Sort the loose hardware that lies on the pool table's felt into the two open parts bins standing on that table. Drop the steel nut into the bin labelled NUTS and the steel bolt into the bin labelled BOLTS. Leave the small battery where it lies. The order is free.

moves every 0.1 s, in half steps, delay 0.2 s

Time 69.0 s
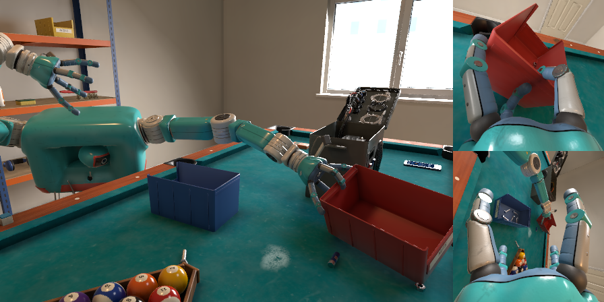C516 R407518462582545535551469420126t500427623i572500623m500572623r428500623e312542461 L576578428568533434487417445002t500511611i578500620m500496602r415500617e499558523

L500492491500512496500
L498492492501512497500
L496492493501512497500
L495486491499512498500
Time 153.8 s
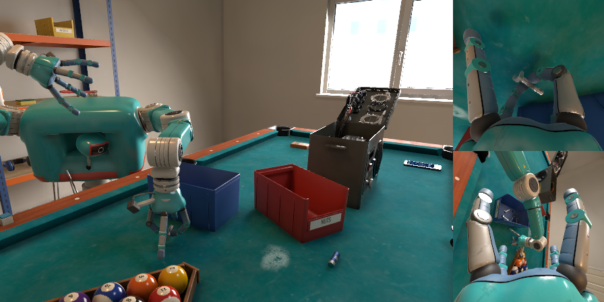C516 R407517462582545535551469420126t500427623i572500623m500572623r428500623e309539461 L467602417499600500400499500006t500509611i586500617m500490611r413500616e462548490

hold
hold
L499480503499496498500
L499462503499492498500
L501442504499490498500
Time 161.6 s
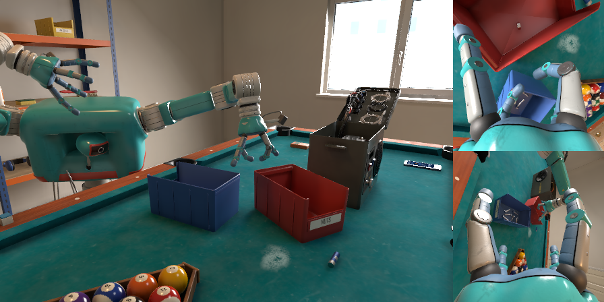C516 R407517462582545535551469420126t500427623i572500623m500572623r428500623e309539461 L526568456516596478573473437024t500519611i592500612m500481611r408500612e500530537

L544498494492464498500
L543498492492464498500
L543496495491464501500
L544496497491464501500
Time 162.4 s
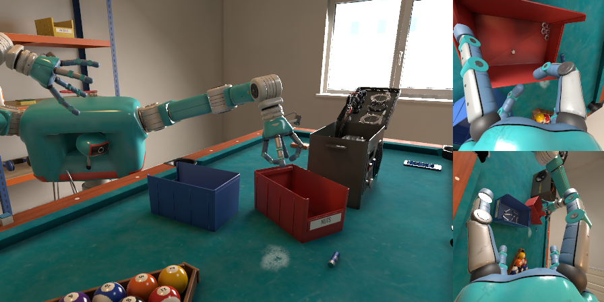C516 R407517462582545535551469420126t500427623i572500623m500572623r428500623e309539461 L546568453528593478594469490024t500519611i592500612m500481611r408500612e497532527

L531550496504480495500
L518570498513490491500
L507570500516498492500
L501560502514500493500
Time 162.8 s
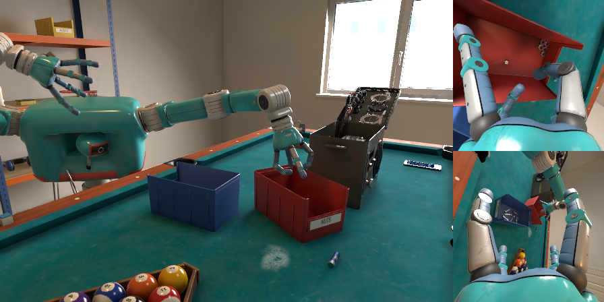C516 R407517462582545535551469420126t500427623i572500623m500572623r428500623e309539461 L553579453535593486594466503024t500519611i592500612m500481611r408500612e494537519

L499544503510500493500
L498530501507500496500
L499514503
L501502502
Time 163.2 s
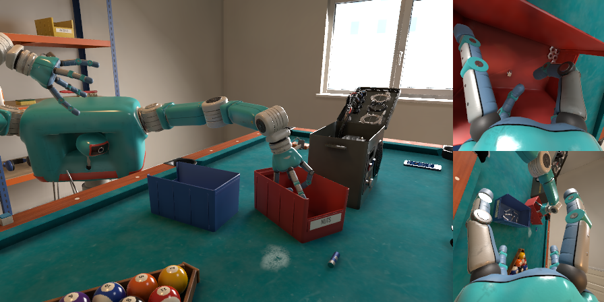C516 R407517462582545535551469420126t500427623i572500623m500572623r428500623e309539461 L553590453539592494592461500024t500519611i592500612m500481611r408500612e493542517

hold
hold
L497496499507510500500
L497496499512520499500
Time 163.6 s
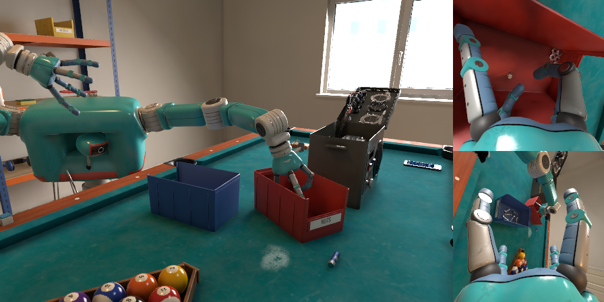C516 R407517462582545535551469420126t500427623i572500623m500572623r428500623e309539461 L553590453539592494592461501024t500519611i592500612m500481611r408500612e493543516

L498496501513522498500
L499496503513522498500
L498496501509524499500
L498496501504524499500
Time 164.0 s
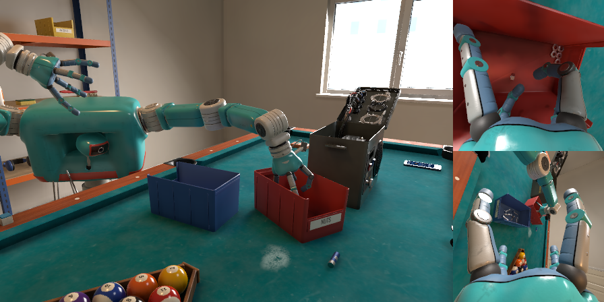C516 R407517462582545535551469420126t500427623i572500623m500572623r428500623e309539461 L553590453539592497591461483024t500519611i592500612m500481611r408500612e491543514

L499498503503522501500
L498498501502522499500r495500495
L497498499500524500500r494500494
L498496501500528500500i505500496r493500494
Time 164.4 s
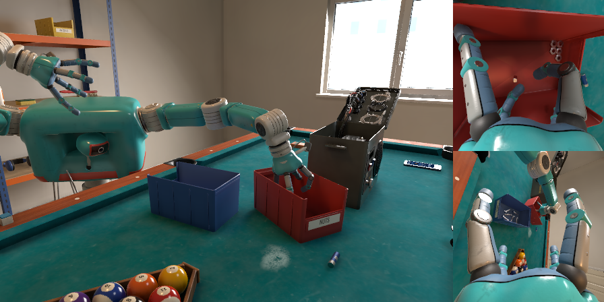C516 R407517462582545535551469420126t500427623i572500623m500572623r428500623e309539461 L553590452539592492585461464024t500519611i592500612m500481611r409500613e493542517

L498496501500530500500i505500495r493500493
L498498501498532501500i506500494r493500493
L498498501498534501500r494500494
L498496501500534500500i505500495r494500494
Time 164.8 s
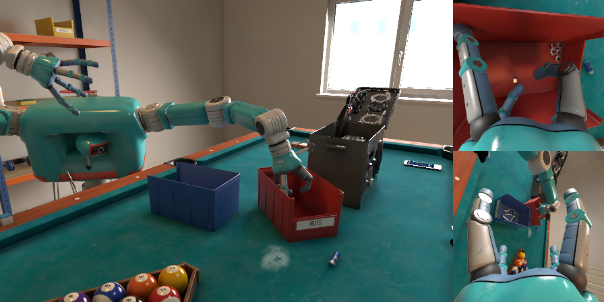C516 R407517462582545535551469420126t500427623i572500623m500572623r428500623e309539461 L553590452536592485577462449024t500519611i593500611m500481611r406500611e496542522

L497496502500534500500i506500494r494500493
L498496501500534500500r494500493
L498496501498534501500i506500493r494500493e507494510
L498496501498534501500r494500492
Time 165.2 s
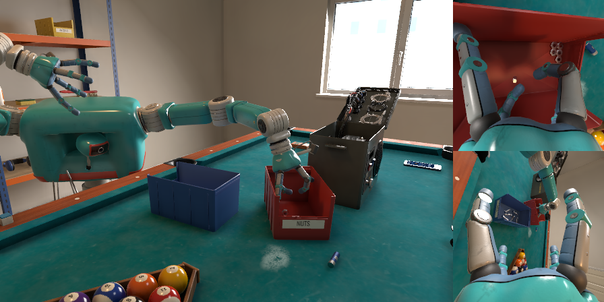C516 R407517462582545535551469420126t500427623i572500623m500572623r428500623e309539461 L552590452531592477561462431024t500519611i594500610m500481611r406500610e499542527

L497496499500534500500i505500494r494500492
L498498501500534500500i505500494r494500492
L498498501500534500500i505500494r494500492
L498498501500534500500i502500497r497500495
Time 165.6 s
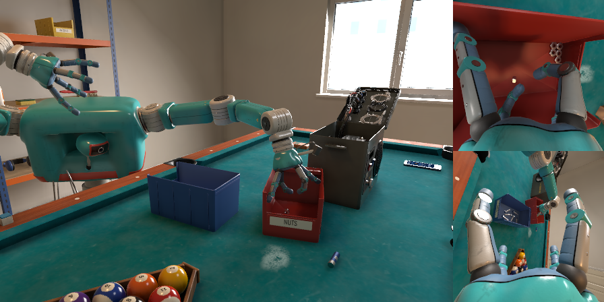C516 R407517462582545535551469420126t500427623i572500623m500572623r428500623e309539461 L552590451524592469542462418024t500519611i595500609m500481611r405500609e499541528

L497496499500534500500i502500496r497500495
L497496499498534501500i502500496r497500495
L498498501498532501500i502500496r497500494
L498498501500532500500i502500496r496500494
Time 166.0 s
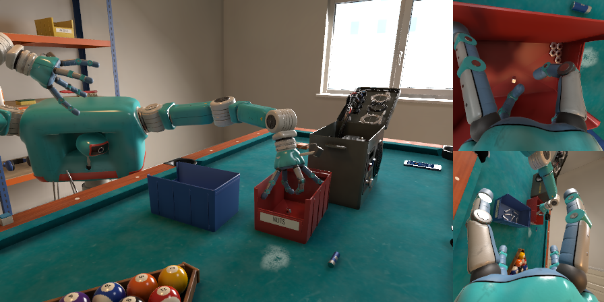C516 R407517462582545535551469420126t500427623i572500623m500572623r428500623e309539461 L551590451516592464521461410024t500519611i595500610m500481611r405500610e500543528

L497498499500530500500i503500495r495500493
L497496499500524500500i504500494r495500492
L498496501500520500500i504500493r494500491
L498496501500516500500i505500492r493500490
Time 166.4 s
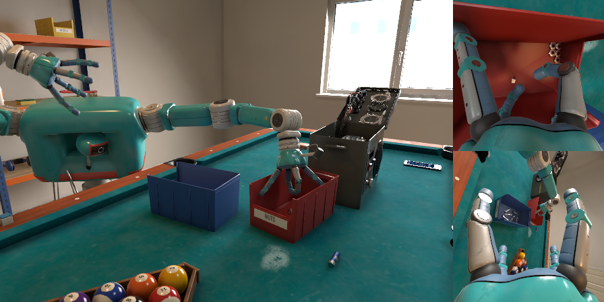C516 R407517462582545535551469420126t500427623i572500623m500572623r428500623e309539461 L551590451508592462502461408024t500519611i595500610m500481611r405500609e498545525

Li506500492r493500489
Li507500491r492500489
Li507500490r492500488
Li507500489r492500488
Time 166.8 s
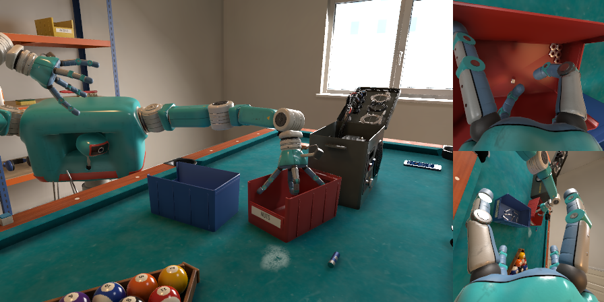C516 R407517462582545535551469420126t500427623i572500623m500572623r428500623e309539461 L551590451506592461496462408024t500519611i598500607m500481611r401500606e498545523

Li508500488r493500489
Li507500489r494500490
Li506500490r496500492
Li504500492r497500493
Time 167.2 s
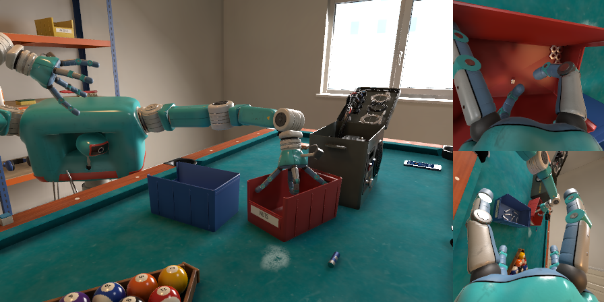C516 R407517462582545535551469420126t500427623i572500623m500572623r428500623e309539461 L551590451506592461496462408024t500519611i603500602m500481611r397500601e498545523

Li503500493r497500493
Li503500494r497500494
L498498504500494500500i496500505r498500494
L499498506499484503500i493500508r498500495
L500498507504478502500i492500508r505500505
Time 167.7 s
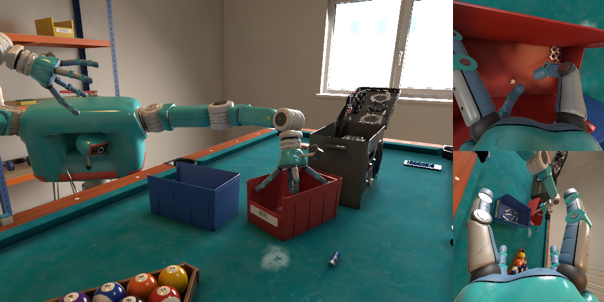C516 R407517462582545535551469420126t500427623i572500623m500572623r428500623e309539461 L551590451506592461496462408024t500519611i605500599m500481611r396500600e498545524

L501500504510476500500r507500507
L498502501515482494500i497500503r507500507
L500506500522490485500
L500506500524496479500
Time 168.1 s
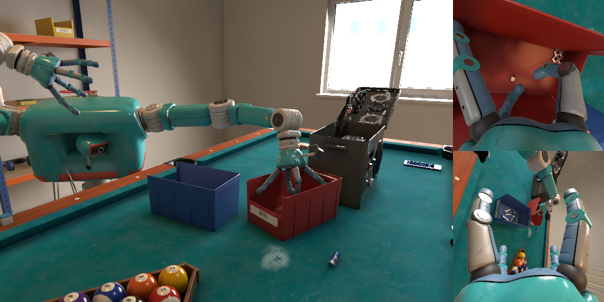C516 R407517462582545535551469420126t500427623i572500623m500572623r428500623e309539461 L551591451512594469512468406024t500519611i597500608m500481611r404500609e497544523

L498506501525500476500r498500498
L499506503525504476500r498500498
L499504503524506479500r498500498
L498502501522512483500
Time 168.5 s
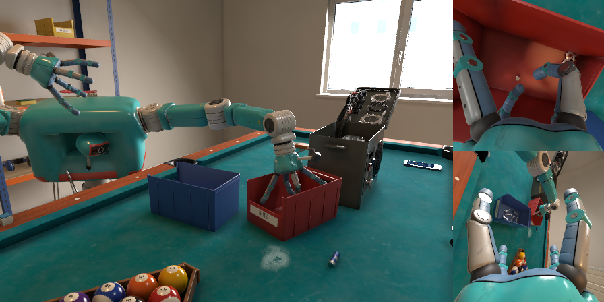C516 R407517462582545535551469420126t500427623i572500623m500572623r428500623e309539461 L551593452526595485509482402024t500519611i596500608m500481611r407500612e494544518

L500502500520516487500r498500498
L501500502514518493500r498500498
L499498503505520497500r498500498
L499498503500520500500
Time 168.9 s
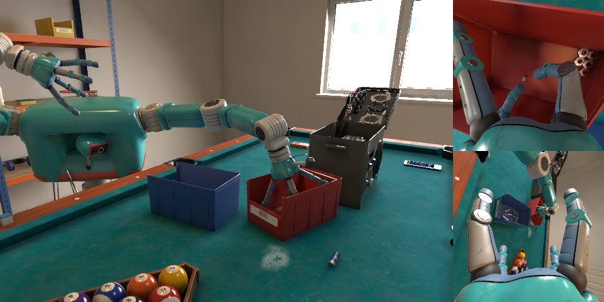C516 R407517462582545535551469420126t500427623i572500623m500572623r428500623e309539461 L551594452537593497499497400024t500519611i596500608m500481611r409500613e491544514

L501498502500522500500
L499498498500526500500
L497496499500528500500i501500499
L498496501500532500500
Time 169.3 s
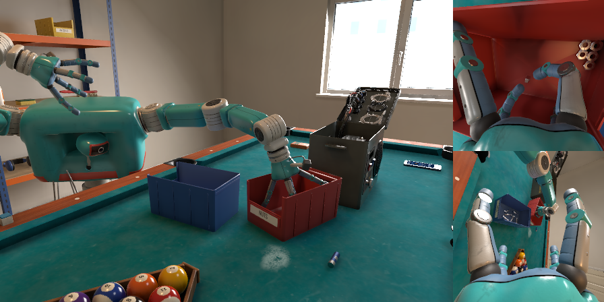C516 R407517462582545535551469420126t500427623i572500623m500572623r428500623e309539461 L551594452536593491480498402024t500519611i596500609m500481611r410500614e494543518

L500496500500536500500r495500496
L500498500500536500500r493500495
L500498500501536502500r493500494
L498498501503538501500r493500494
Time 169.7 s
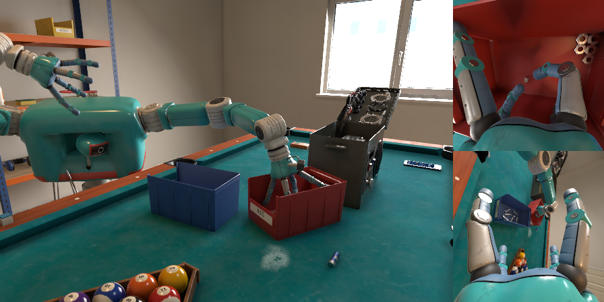C516 R407517462582545535551469420126t500427623i572500623m500572623r428500623e309539461 L551594451534593483459499409024t500519611i596500609m500481611r411500615e497543523

L499498503502538499500r493500494
L497498502500536500500r492500492
L497498502501536502500i501500499r492500492
L496496501501538502500r491500491
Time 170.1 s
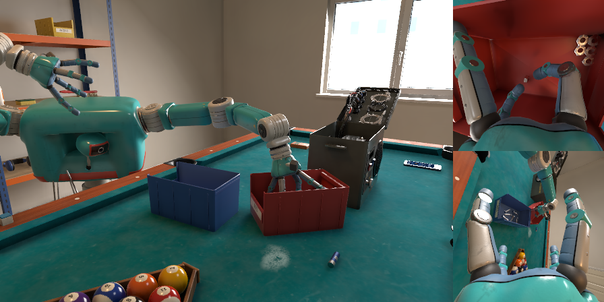C516 R407517462582545535551469420126t500427623i572500623m500572623r428500623e309539461 L551594451529593476436500423024t500519611i596500609m500481611r408500612e499543526

L496496501500538500500r493500494
L494496502502536499500r494500494
L494498502502536499500i502500497r496500496
L494498502500536500500r495500495
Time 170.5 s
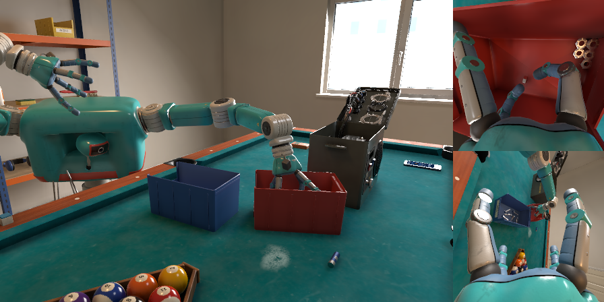C516 R407517462582545535551469420126t500427623i572500623m500572623r428500623e309539461 L550594451521593469418499443024t500519611i596500609m500481611r402500607e500544528

L494498502500534500500r495500495
L494496502502532499500i502500497r496500496
L494496502502530499500r497500497
L496498501500524500500i503500496r497500497
